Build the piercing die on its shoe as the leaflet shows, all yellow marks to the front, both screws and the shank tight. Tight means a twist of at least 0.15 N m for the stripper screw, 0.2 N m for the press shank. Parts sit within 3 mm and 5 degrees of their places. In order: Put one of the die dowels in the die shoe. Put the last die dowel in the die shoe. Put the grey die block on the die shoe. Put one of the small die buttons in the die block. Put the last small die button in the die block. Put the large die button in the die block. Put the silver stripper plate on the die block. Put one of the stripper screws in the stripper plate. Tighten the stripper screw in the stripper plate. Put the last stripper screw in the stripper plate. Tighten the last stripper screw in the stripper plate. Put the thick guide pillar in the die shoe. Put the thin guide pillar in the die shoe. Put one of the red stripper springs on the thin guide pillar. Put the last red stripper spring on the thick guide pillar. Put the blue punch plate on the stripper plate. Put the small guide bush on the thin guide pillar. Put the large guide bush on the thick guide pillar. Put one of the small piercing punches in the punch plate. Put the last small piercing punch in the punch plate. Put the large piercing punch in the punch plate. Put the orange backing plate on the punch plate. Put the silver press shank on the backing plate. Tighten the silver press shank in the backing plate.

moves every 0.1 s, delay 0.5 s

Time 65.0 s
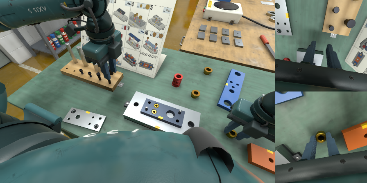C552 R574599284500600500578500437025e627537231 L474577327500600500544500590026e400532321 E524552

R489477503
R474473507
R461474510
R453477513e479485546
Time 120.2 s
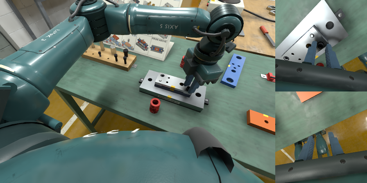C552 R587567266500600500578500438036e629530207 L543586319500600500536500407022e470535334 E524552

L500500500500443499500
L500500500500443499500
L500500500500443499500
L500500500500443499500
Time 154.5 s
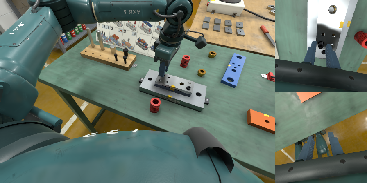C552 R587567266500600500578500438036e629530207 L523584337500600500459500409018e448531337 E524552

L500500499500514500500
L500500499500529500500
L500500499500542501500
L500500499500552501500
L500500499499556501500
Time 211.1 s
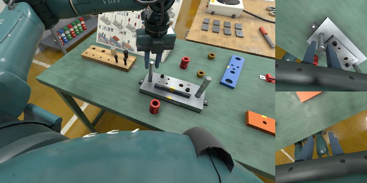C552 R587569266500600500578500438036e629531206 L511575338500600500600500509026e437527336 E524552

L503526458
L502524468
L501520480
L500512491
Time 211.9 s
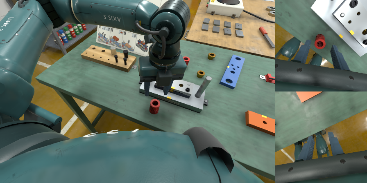C552 R587569267500600500578500437036e629531207 L513583308500600501600500509050e444529337 E524552

L500512501
L500516500
L500517500
L500514500
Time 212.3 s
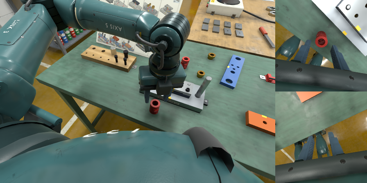C552 R587569267500600500578500438036e629531207 L513585307500600500600500509050e444529337 E524552

L501510500
L500505500
hold
L500500500
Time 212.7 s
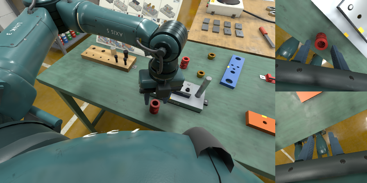C552 R587569267500600500578500438036e629531206 L513591307500600500600500509050e445533337 E524552

L500500500500500500460
L500500500500500500460
L500500500500500500460
L500500500500500500465
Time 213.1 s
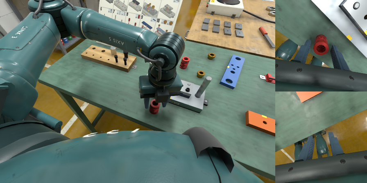C552 R587569267500600500578500438036e629531206 L513594307500600500600500509050e445535337 E524552

hold
hold
hold
hold
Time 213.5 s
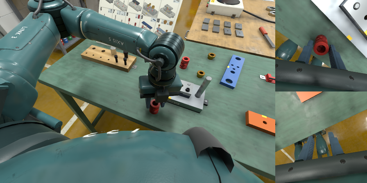C552 R587569267500600500578500438036e629531206 L513594307500600500600500509033e445535337 E524552

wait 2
L500489501
L500476502
L500464507
L499457513
L498456522e490476496
L498460529
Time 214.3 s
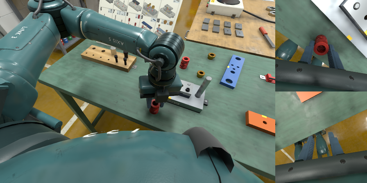C552 R587569266500600500578500438036e629531206 L513593307500600500600500509033e444534337 E524552

L498464534
L497468537
L497472540
L497478539
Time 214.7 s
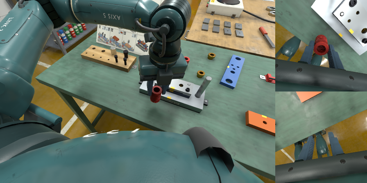C552 R587569266500600500578500438036e629531206 L513575313500600500600500509033e441525336 E524552

L498494529
L499509516
L500510507
L500504502
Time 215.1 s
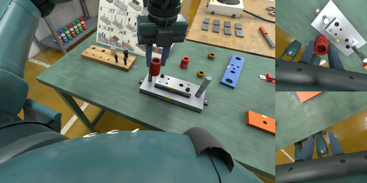C552 R587569267500600500578500437036e629531207 L512561329500600500600500509033e438520335 E524552

hold
hold
hold
hold
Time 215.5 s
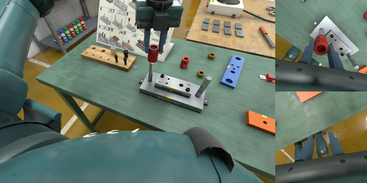C552 R587569266500600500578500438036e629531206 L511561338500600500600500509033e438521335 E524552

hold
L500502499
L501504499
L500505500
L500505500
L500505500
L500503500
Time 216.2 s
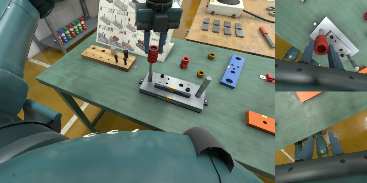C552 R587569267500600500578500438036e629531206 L511562338500600500600500509033e437521335 E524552

L500501500
hold
hold
L500507500
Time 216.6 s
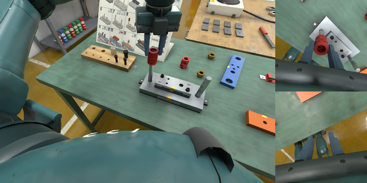C552 R587569266500600500578500438036e629531206 L511564338500600500600500509033e437522335 E524552

L500516500
L500523500
L500527500
L500528499
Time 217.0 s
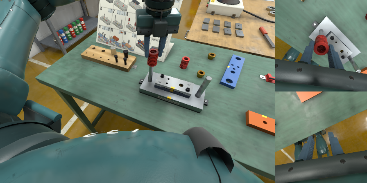C552 R587569266500600500578500438036e629531206 L511565338500600500600500509033e437523335 E524552

L500527500e500510501
L500523500e499508501
L500518500e499505500
L500513500e500504500
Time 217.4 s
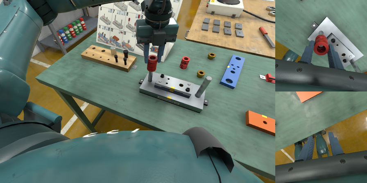C552 R587569266500600500578500438036e629531206 L511574338500600500600500509033e437527336 E524552

L500508500
L500503500
hold
L500500500
